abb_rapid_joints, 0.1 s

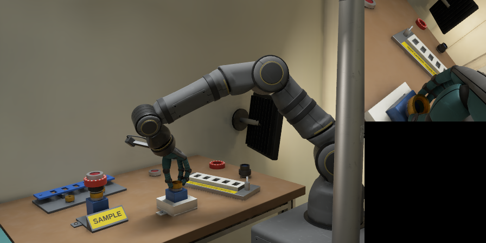R joints -37 32 21 84 -35 96 144, 370 265 75, 0 0 -100, 17 -99 0, 26, tips 12 19 104, 18 58 105, 3 58 105. Torso joints 472. Base. Camera -455 858 428, 78 -59 -18, -61 -79 -4
MoveAbsJ [-37.2,32.2,21.1,83.6,-34.6,95.8,144.1], vmax, fine, tool0;
g_MoveTo 26.1;
Set_thumb [11.8,18.9,104.1];
Set_index [18.0,57.6,105.1];
Set_middle [3.0,57.6,104.8];
Set_torso [471.9];
Set_base [0.0,0.0,0.0];

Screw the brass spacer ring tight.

MoveAbsJ [-37.5,34.1,20.1,80.4,-32.0,98.7,148.3], vmax, fine, tool0;
g_MoveTo 27.9;
Set_thumb [11.6,18.5,104.0];
Set_index [17.6,58.5,105.1];
Set_middle [3.1,58.7,105.0];
Set_base [0.1,0.0,0.0];
